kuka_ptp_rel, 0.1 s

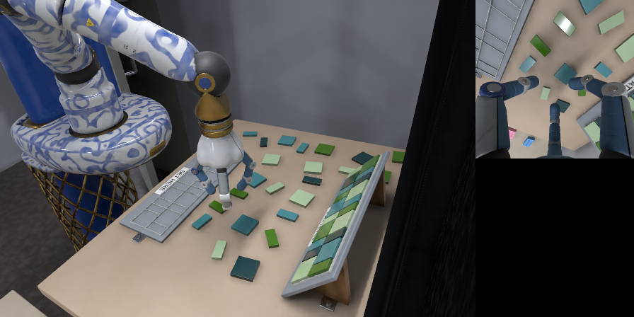R joints -134 -50 -126 102 -48 56 24, 525 -63 90, -1 0 -100, 100 9 -1, 52, tips 0 -36 143, 28 16 140, -29 16 140. Torso joints 595. Base. Camera 865 -470 523, -50 67 -55, 84 53 -12

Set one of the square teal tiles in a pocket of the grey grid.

PTP_REL {A1 -0.88, A2 -3.08, A3 0.31, A4 -1.50, A5 -2.94, A6 0.59, A7 3.72}
GRIP(61.0)
